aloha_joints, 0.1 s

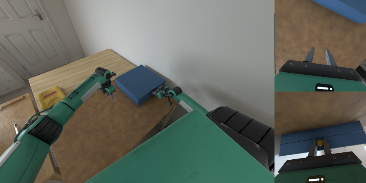R joints -15 40 8 105 -132 41 -9, 540 -468 851, 76 14 -63, -17 98 0, 22. L joints 64 -7 -73 55 57 -91 -11, 643 -124 910, 0 0 -100, -93 -36 0, 40. Torso joints 731. Base. Head -31 49. Camera 121 -43 1519, 56 -34 -75, -52 -85 0
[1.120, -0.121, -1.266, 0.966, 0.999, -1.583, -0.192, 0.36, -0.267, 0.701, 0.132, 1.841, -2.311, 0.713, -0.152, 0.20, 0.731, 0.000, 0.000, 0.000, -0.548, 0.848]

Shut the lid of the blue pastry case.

[1.121, -0.122, -1.266, 0.965, 0.999, -1.583, -0.192, 0.36, -0.265, 0.702, 0.130, 1.842, -2.320, 0.721, -0.148, 0.46, 0.730, 0.000, 0.000, 0.000, -0.548, 0.848]
